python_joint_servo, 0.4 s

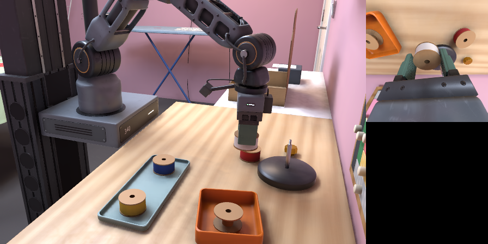R joints 19 39 82 0 60 -30, 562 -170 123, -1 0 -100, -19 98 1, 55. Torso joints 469. Base. Camera 657 -873 426, -31 88 -37, 94 34 0
arm.servo_j([0.327, 0.682, 1.430, -0.001, 1.042, -0.515])
arm.gripper.move(0.055)
torso.move(0.469)
base.move(0.000, 0.000, 0.000)

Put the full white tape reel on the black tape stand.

arm.servo_j([0.209, 0.882, 1.018, -0.003, 1.246, -0.146])
arm.gripper.move(0.051)
